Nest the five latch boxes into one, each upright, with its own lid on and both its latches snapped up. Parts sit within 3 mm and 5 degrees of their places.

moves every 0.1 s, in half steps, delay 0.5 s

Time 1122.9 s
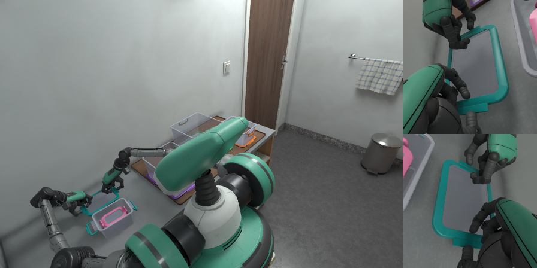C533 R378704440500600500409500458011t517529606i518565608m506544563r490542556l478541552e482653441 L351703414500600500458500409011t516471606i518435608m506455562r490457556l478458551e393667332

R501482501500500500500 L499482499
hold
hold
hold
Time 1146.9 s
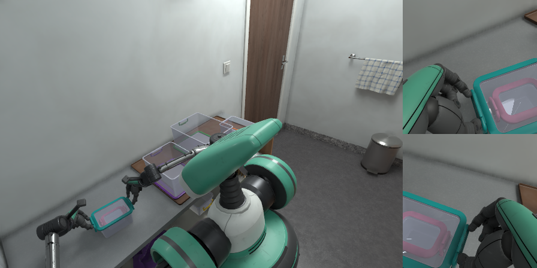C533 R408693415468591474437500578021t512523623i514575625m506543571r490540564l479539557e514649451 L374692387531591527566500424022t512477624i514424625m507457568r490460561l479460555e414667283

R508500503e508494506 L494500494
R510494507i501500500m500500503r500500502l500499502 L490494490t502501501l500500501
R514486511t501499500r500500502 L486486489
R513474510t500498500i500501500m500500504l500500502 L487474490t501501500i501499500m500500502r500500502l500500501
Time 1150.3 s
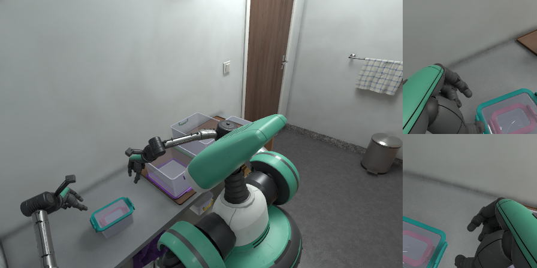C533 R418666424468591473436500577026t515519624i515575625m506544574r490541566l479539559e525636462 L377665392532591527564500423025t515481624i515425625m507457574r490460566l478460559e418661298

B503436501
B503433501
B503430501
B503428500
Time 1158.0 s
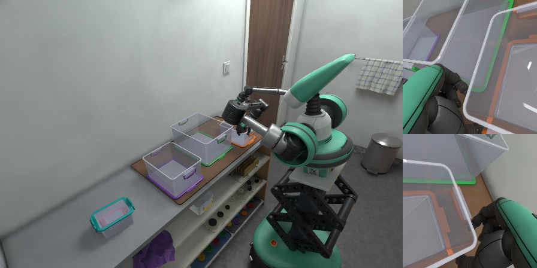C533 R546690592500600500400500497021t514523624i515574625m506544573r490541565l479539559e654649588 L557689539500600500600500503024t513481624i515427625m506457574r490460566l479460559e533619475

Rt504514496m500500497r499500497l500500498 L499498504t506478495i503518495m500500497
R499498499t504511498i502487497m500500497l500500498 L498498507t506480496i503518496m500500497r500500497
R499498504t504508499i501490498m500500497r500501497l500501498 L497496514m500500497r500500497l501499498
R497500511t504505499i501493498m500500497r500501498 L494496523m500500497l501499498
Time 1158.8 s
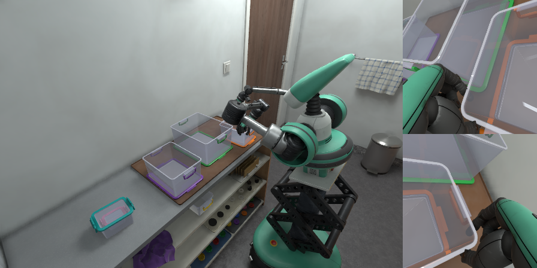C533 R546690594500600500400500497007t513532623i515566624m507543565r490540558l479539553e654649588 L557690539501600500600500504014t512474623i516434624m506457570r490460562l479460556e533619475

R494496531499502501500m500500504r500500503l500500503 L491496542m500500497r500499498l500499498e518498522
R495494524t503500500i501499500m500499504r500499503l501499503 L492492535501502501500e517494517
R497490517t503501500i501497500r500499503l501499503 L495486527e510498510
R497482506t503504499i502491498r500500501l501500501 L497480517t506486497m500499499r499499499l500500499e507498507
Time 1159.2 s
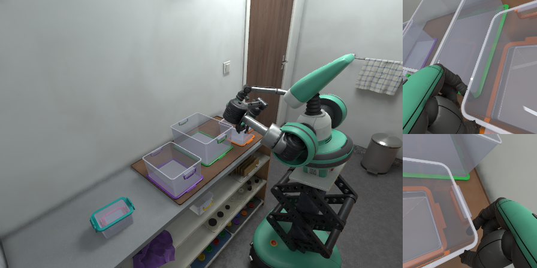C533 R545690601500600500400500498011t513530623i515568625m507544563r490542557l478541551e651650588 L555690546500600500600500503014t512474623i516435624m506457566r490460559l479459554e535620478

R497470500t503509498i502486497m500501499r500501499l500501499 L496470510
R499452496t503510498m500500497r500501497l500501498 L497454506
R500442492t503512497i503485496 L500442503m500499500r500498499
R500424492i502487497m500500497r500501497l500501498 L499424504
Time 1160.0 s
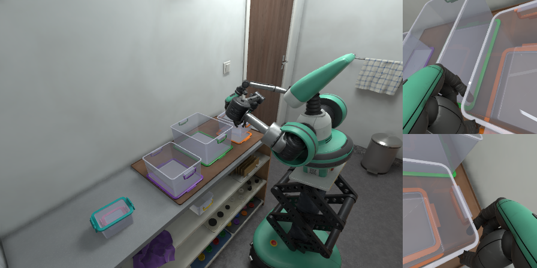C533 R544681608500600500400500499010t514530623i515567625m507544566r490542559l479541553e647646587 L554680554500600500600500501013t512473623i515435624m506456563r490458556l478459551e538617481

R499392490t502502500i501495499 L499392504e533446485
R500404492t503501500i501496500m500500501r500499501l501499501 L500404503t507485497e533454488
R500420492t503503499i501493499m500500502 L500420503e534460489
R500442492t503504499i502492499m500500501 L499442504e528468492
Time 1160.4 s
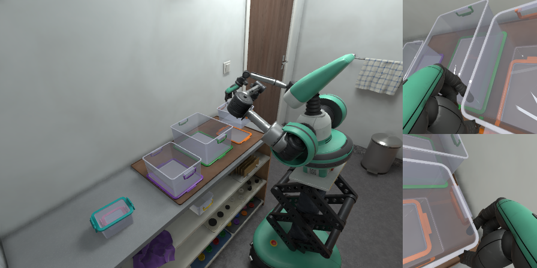C533 R544662609500600500400500500011t514530623i515568625m507544563r490543557l478542551e645637586 L553661554500600500600500502013t512473623i515435624m506455563r490457556l478459551e541609478

R500460492i501492499r500500499l500501500 L499460504
R500478492 L499478504
R499490490i502492498m500500499r500501499
Rt502503500
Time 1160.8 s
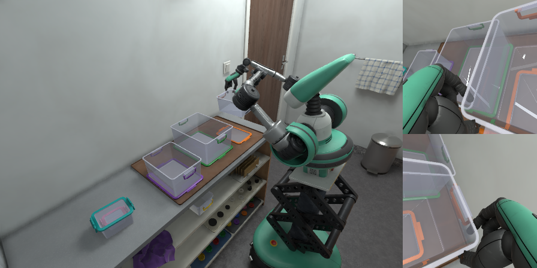C533 R544643608500600500400500500013t514529624i514569625m507545564r490542557l479541552e639628582 L553642553500600500600500502013t512473623i515435624m506455563r490457556l478459551e547599475

Rt502502500i501494499
Rt503504500i502492499m500500501r500499501l501499501
Rt503509498i502488498l500499500 B500503500
Rt503508498i502489497m499500500r500500499 Lt508485496 B500509500
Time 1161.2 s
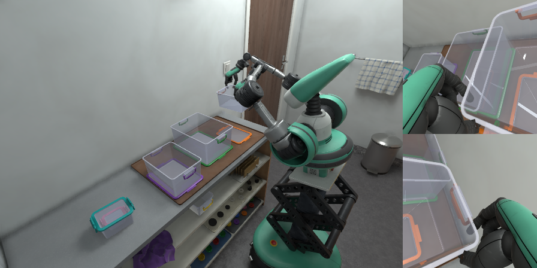C533 R544638608500600500400500500012t514530623i514569625m507545564r490543557l478542552e637625580 L553637553500600500600500502013t512473623i515435624m506455563r490457556l478459551e549596474

Rt503505499i502492498m500500499l500501499 B501515500
Rt503502500i501494499r500501499 L494498500501500499500 B501522500
Ri501493499m500500501l501500500 L494498500 B502528500
Rt503506498i502489498m500500501 B502534499
Rt503507498 B502539499
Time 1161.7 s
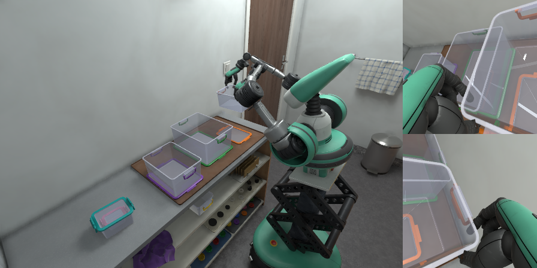C533 R544638608500600499400500500012t514530624i515569625m507545564r490542558l478541552e636625579 L553637553500600500600500502013t512473623i515435624m506455563r490457556l478459551e548596473

Rt503505499i502491498m500500499 B502545499
B503550500
Rt503505499i502490498l500501499 B503554500
Rt503507498i502489498r500500499 B503558500
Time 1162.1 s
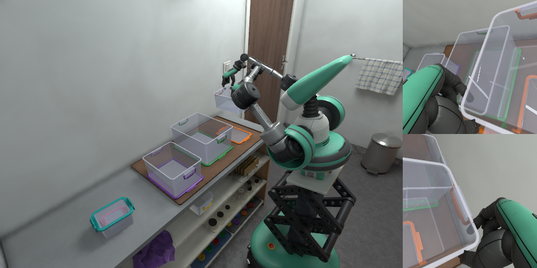C533 R536638601500600500400500500013t514530624i514569625m506545564r490543556l478542551e628625572 L546637546500600500600500502013t512473623i515435624m506455563r490457556l478459551e540596465

B503562499
B503565499
B504568499
Rt503507499i502488498 B504570500
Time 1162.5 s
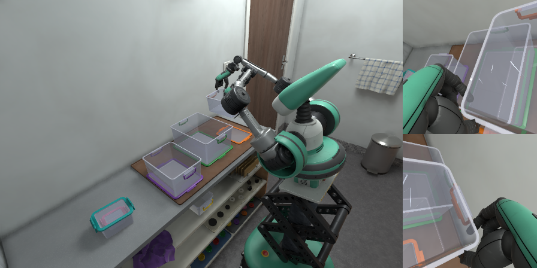C533 R522638588500600500400500500012t514530624i515569625m506545563r490543557l478541551e613625558 L532637533500600500600500501013t512473623i515435624m506455563r490457556l478459551e525596451

B504572499
B504573499
Rt504506499i502490498 B504574499
Rt503503500i501493499 B503573500
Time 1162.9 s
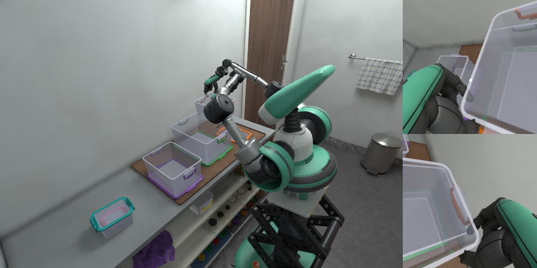C533 R503638570500600500400500500011t514530623i515569625m506545563r490543556l478542551e593625539 L512637515500600500600500501013t512473623i515435624m506455563r490457556l478459551e504596433

Rt503501500i501495499r500500501l500499501 Lt509486497 B503573500
Rt503500500i501496499m500500502r500499502l501499502 B504572499
Ri501497500m500499503r500499503l501499503 B504570499
Rt502500500i501497500m500499504r500499503l501499503 B504567499
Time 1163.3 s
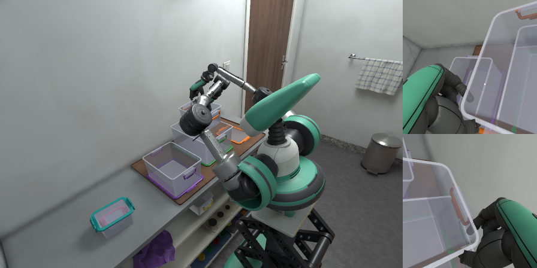C533 R480638549500600500400500501012t514530624i515568625m506545563r490543556l478542551e570625518 L489637494500600500600500501013t512473623i515435624m506455563r490457556l478459551e481596412

Rt502502499i501494499m500499503r500499503 B503565500
Rt502503500i501492499m500500501r500500501 B503562500
Rt502502500i501493499 B503558500
Rt503505499i502490498m500501499r500501499l500500499 B503553499
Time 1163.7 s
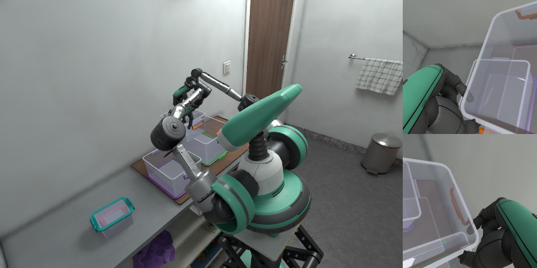C533 R458638528500600500400500501014t514529624i514570625m506545564r490542557l478541552e548625497 L467637473500600500600500501013t512473623i515435624m506455563r490457556l478459551e459596391

Rt503506499i502488498m500501498r500501498l500501498 B503549499
Rt503504499i502491498m500500497r499501497 B502544499
Rm500500498l500501498 B502538500
B502532500
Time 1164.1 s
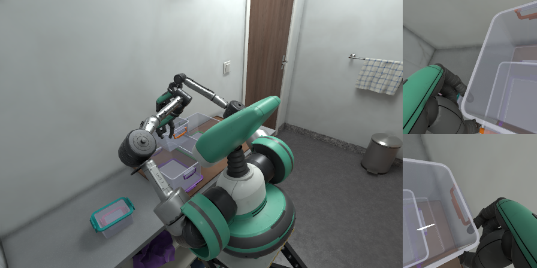C533 R437638510500600500400500501013t514529624i514571625m506544567r490542560l479540554e528625479 L447637455500600500600500501013t513473623i515435624m506455563r490457556l478459551e439596374

B502527500
Rt503508498i502488498 B501521500
Rt503511497i503485496m500501499r500500499 B500515500
B500508500
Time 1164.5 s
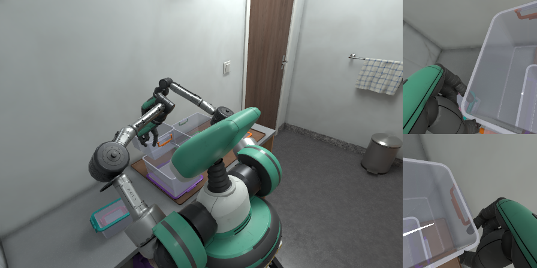C533 R423638497500600500400500501013t514529624i514569625m507544565r490543558l478541552e515625466 L432637441501600500600499500013t513473623i515435624m506455563r490457556l478459551e425596361

R504496493i503486497
Rt503511497i503485496
Rt503513497i503483496
hold
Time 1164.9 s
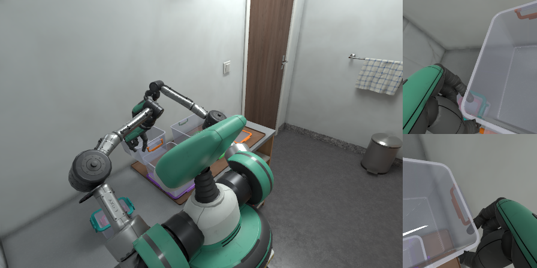C533 R414638489500600500400500501012t514530624i514569625m507544564r489543557l478541552e508625460 L424637434501600500600499500013t513473623i515435624m506455563r490457556l478459551e418596355

hold
Rt503510498i502485497l500500499
Rt503507498i502488497r500501499
Rt503504499i502491498
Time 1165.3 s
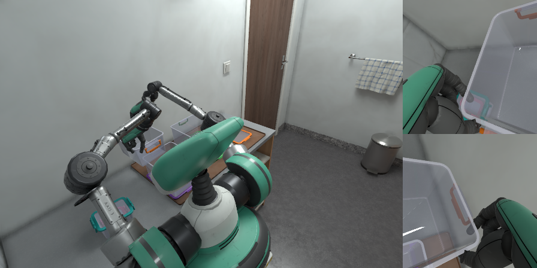C533 R414638489500600500400500501011t514531623i515568624m506545563r490543556l478541551e507625459 L423637434500600500600500500013t513473623i515435624m506455563r490457556l478459551e418596354

Rt503502500i501493499
Rt503501500i501494499r500500501l501500501
Rt503504499i501491499 L497498503
R499498484500500500500t503504499i501492499 L490500501500504500500
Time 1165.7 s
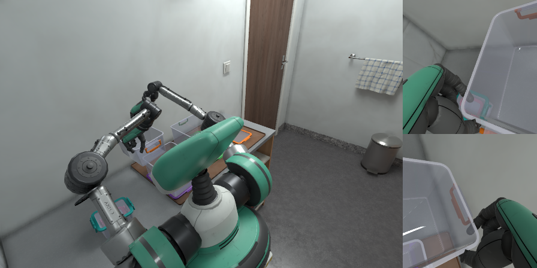C533 R414638489500600500400500501011t514531624i515568625m506545563r490543556l478542551e507625459 L423637433500600500600500500013t513473623i515435624m506455563r490457556l478459551e418596354

R499500476500502500500 L479504498501510501500
R493504473501510501500t503502500i501493499 L458508494501516501500
R486508472501518501500t502503500i502493499m500499501r500499500 L438510491501522501500
R480514469501526501500i502494499m500499502r500499501l500500501 L421514491503530503500t504486497i502512497
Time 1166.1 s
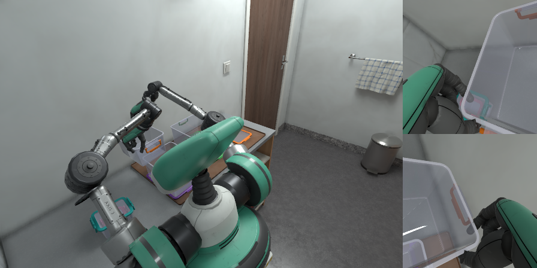C533 R414638489500600500400500501013t514529624i514569625m506545563r490543556l478541551e507625459 L423637434500600500600500500013t513473623i515435624m506455563r490457556l478459551e418596354

R475516466500532503500t502502499l500499502 L410518491503536503500
R475518463500534503500m500500502r500499502 L404520491503538503500e450526440
R475518460500536503500t502503499i502492499m500500502 L405520492501540504500e455528440
R473518459503536503500t502507499i502489498m500500501r500500501 L407518494501540504500t507486497e459532445
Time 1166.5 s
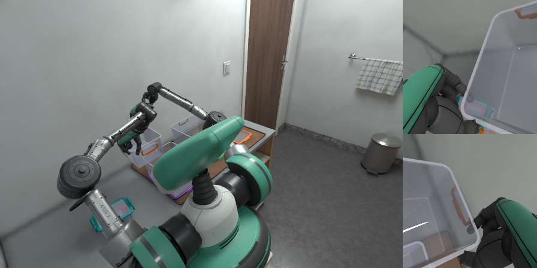C533 R413639487499600500401499511014t514529624i514571625m506545563r490543557l478542551e510626461 L415639431500600500599500489013t512474623i515435624m506455563r490457556l478459551e412598348

R473516456503536503500t502513497i503483496 L408518495501540504500
R471518453501534504500t503516495i504480495m500500498r500501498l501501499 L408518498503540503500
R469520452500534503500t502513496i503483496l501501498 L411518501504540504500
R468520450501536501500t503510497i503486497m500501498r500501498 L414518504503540506500
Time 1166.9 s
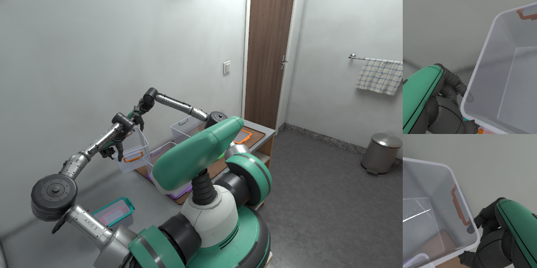C533 R409643482498600500407498537013t514530623i514571625m506544566r490542559l478541553e511626461 L396643429498600501593502464013t510473623i515435624m506455563r490457556l478459551e400604336

R466518449501536501500t503507498i502490498m500501498r500501498e461482474 L415518505503540506500
R465518447501536504500t503505499i502491499l500500499 L417516506503540503500
R465520447501536504500t502504499i501493499 L418518508503540503500
R466528449501534501500t502503499i501494499 L425524509503538506500e490530510
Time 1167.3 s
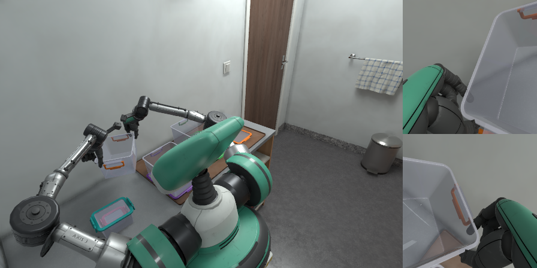C533 R403648475496600502421495561009t513532623i515568625m507544565r490542558l479541552e508625460 L376647427497600502579504439013t511473623i515436624m506455563r490457556l478459551e393612326

R468536453501530501500t502501500i501496499m500500501l500500501 L435534511503534506500e493528513
R473552462501524501500t502500500i501498500m500499502r500499502 L450550510503526503500t506483496i502515496
R480568472500518503500t502500500i501499500m500499503r500499503l501499503 L469566508503518503500
R489586483t502503500i501497500m500499503 L486586506501510501500
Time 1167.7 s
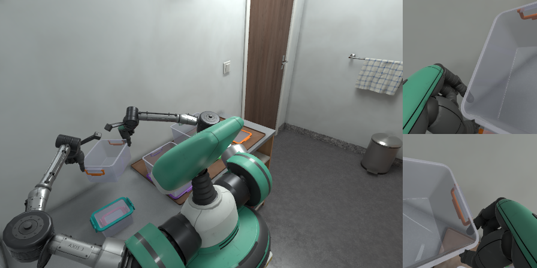C533 R397652466494600504441493580010t514531623i515568625m507545563r490543556l478541551e499622454 L357652428496600504559505419013t511473623i515436624m506455563r490457556l478459551e389620324

R493598490500502500500t502503500r500499502e490540504 L497596506501504501500t505486497i502512497
R496594496t502504499i501495499e493534504 L504594504t505489498i502509498
R497582494t502502499i501495499e494530503 L506582503t504493499i501505499
R497560494t502500500i501497500 L507560501t504496500i501503500
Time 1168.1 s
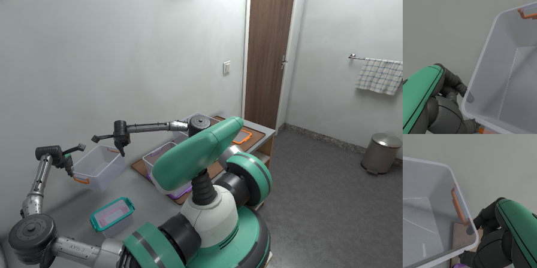C533 R392663459494600506457492590012t514529623i515569625m507544565r490542558l478541552e490626449 L345662429495600505542507410010t512471623i515437624m506455563r490457556l478459551e387627327

R499538496t502502500i501496500m500500501l500500501 L508536503t503498500i500501500
R499520496t502506499i501493499 L508520503t504499500i500501500m500500502r500501502l501500501
Rt502506499m500500499r500501498l500501499 Li500500499m500501503r500501503l501501502
Rt502503499i501495499m500501498l500501498 Lt504499500i500499500m500501504r500501504l501501503
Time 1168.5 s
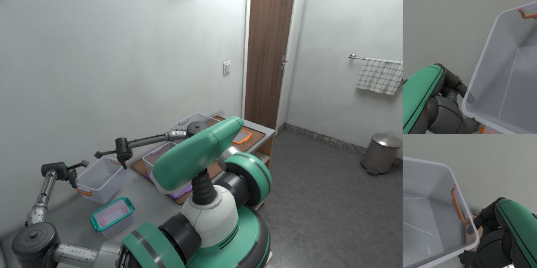C533 R391683458494600506459492591011t514530623i515569625m507544566r490541559l479540554e489633451 L344682430494600506541507409011t513471623i516437624m506455563r490457556l478459551e386635326

Rt502501500i501497500 Lt503499500m500501504r500501503l500501503
Rt502499500i501499500m500500501r500500501l500499501 Lt503496500i500504500m500500504r500501503l500501503
R497502494t501499500m500499503r500499503 L506502503t503491498i501509498m500500501r500500501l500500501
R499508496m500499504l501499503 L506510503t504490498m500499498r500499498l500499498
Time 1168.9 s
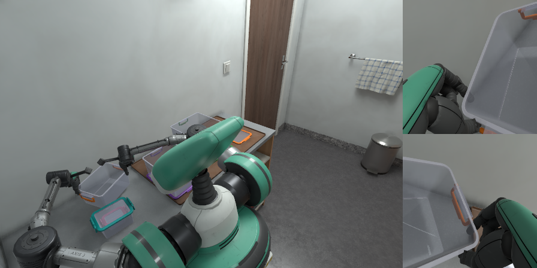C533 R391688458494600506459492591011t514530624i515568625m507544567r490542559l478540554e489636451 L344687430494600506541508409014t513474624i515435625m507455564r490458557l479459552e386637325

R499516496i500499500m500500503r500499503 L506518503t504493499i501505499m500500497l501499498
R499520496t502504499i501496499 L506520503t504496500i501502500m500500497l500499498
R497520494t502508498i502492498m500500499r500500499l500500499 L506518503t503497500i500501500m500500499
R497514497t502509498i502489498m500500497r499500497l500500498 L506516503t503498500i500501500
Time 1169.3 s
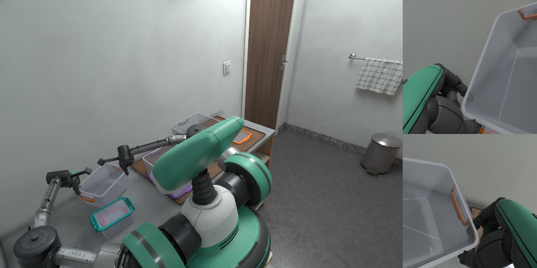C533 R391689458494600506459492591013t514529624i515569625m507544567r490542559l478540554e489636451 L344687430494600506541508409013t512474624i515435625m507456569r490459561l478460555e386637325

R497510497t502512497i502487497 L506512503t503498500i500501500m500500502r500501501l501501501e500496506
R499506496t502515496i503483496m500500497r500501497l500501498 L506506503t503499500i501500500m500500503r500501502l501501502
Rt502513496i502485496m500500497l500501498 L506504503m500500504r500501503l501501503
Rt502509498i502489498r500501498 Lt503499500r500501503
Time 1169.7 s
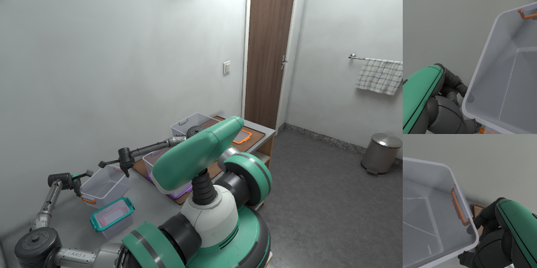C533 R391693458494600505459493591012t514530623i515569625m507544569r490541562l479540556e489638451 L344691430494600506541508409014t512474624i515435625m507456565r490458559l478459553e385639325

Rt502504499i501493499m500501498r500501498l500501498 Li500501500m500500503l500501502
Rt503501500i501496500 Lt503496499i500504499m500500501l500500501
Rt502500500i501497500 Lt502495499i500505499m500500499r500500499l500500499
Rt501501500i501498500r500500501l500500501 Lt501498500i501502500m500500499r500500499l500500499
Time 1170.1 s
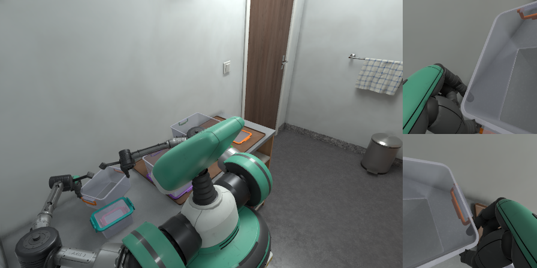C533 R392694458494600506459492591007t514533623i515566624m507544565r490542558l478541553e489639451 L344693430494600506541508409015t512475624i515433625m507456568r490459560l479460555e385638326

Rt500501500i500499500m500499501l500499501 Lt500501500i501499500
Rt500499500i500500499 Lt500502500i500498500
Ri500501500 Lt500503500i500497500r500500501
Rt500498500 Lt501503500i500497500
Rt501494500i500504500m500500501r500499501l501500501 Lt501504500i500496500
Rt502491501i501505500m500500505r500499502l501499504
Rt502491501i501505500m500500506r500497504l501499503 Lt502503500i500498500
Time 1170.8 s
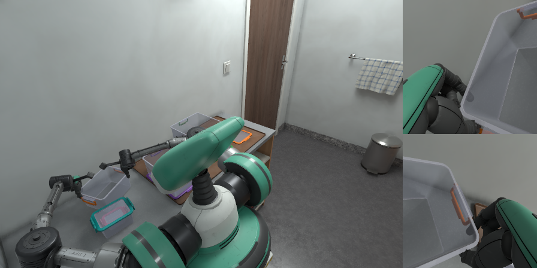C533 R391694458494600506459492591009t513532623i515568625m507544564r490542557l478541552e489639451 L344693430494600506541508409016t512475624i515433625m507456569r490459561l478460555e385638326

Ri501504500m500500506r500499506
Ri501503500m499500505l501498503 Lt502501501
Rm499500504 L499500499
R504500501t500499500r500500502 L496500499
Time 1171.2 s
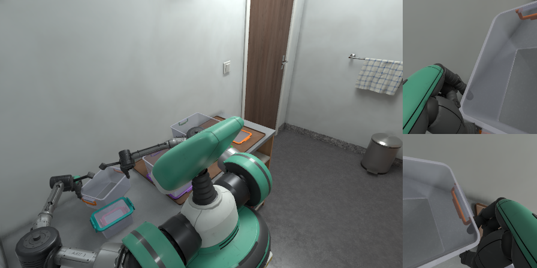C533 R391695458494600506458492591014t513528623i514572625m507544565r490542558l478541552e489639451 L345693430494600506540508409021t511479624i515429625m507456569r490459562l478461555e385638326

R508500503i500499501r500500502l500500501 L493498496
R511498506 L490496496t501499500
R513490507i499497500l500501501 L487490493m500500501l500500501
R513480504i499496500 L489482494t501499500m500500503r500500502l500500502
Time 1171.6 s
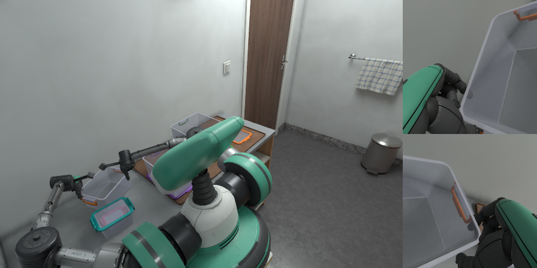C533 R391695457494600505458492591024t515521624i515577625m506543572r490540564l479539556e489639451 L345693430494600506540508409025t512482624i515428625m507456569r490459562l478461555e385638326

R510466504l500501501 L492466494t501499500i500499501m500500504l500500503
R507454504i500498500e508476503 L493454496i500499500
R504450501l500500501e504470499 L496448499m499500502r500500502
R501452499 L500452500l501500501
